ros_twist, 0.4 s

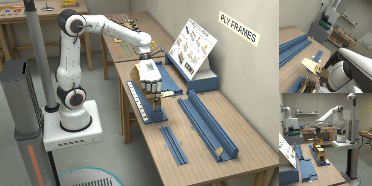R 495 3 205, 4 -3 -100, 1 -100 3, 22, tips 21 38 176, 21 97 178, 9 64 89, -15 61 79, -31 60 72. Base. Camera 101 -1164 1051, 21 80 -56, 97 -26 0

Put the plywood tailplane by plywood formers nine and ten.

twist: {linear: {x: -0.010, y: 0.157, z: -0.003}, angular: {x: -0.01, y: -0.02, z: 0.00}}
gripper: {position: 0.006}
thumb: {thumb_x: 0.000, thumb_y: 0.000, thumb_z: 0.000}
index: {index_x: 0.000, index_y: 0.000, index_z: 0.000}
middle: {middle_x: 0.000, middle_y: 0.000, middle_z: 0.000}
ring: {ring_x: 0.000, ring_y: 0.000, ring_z: 0.000}
little: {little_x: 0.000, little_y: 0.000, little_z: 0.000}
cmd_vel: {linear: {x: 0.000, y: 0.000}, angular: {z: 0.000}}
